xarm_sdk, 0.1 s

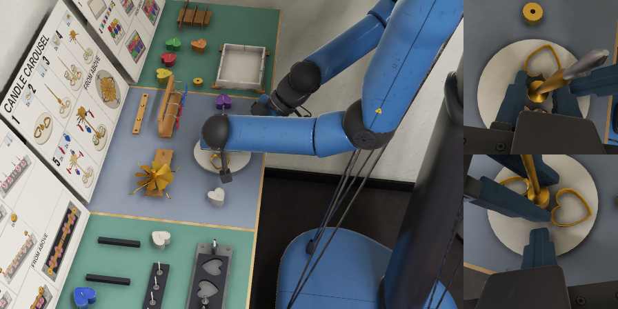R 369 -23 846, 57 25 -78, 41 -91 0, 0. L 420 -7 852, 3 -64 -77, -100 -6 1, 32. Base. Camera 296 1131 1954, 6 -71 -70, -99 -12 3
right.set_servo_cartesian([369.4, -23.1, 846.1, 179.8, -38.6, 24.4])
right.set_gripper_position(0)
left.set_servo_cartesian([419.7, -7.0, 852.3, 179.5, -40.0, -86.5])
left.set_gripper_position(289)
base.move(0.0, 0.0, 0.0)

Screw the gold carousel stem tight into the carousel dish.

right.set_servo_cartesian([369.4, -23.8, 842.8, 179.7, -38.3, 24.4])
left.set_servo_cartesian([420.6, -6.5, 853.3, 179.3, -40.0, -86.5])
left.set_gripper_position(343)
base.move(-0.1, 0.1, 0.0)
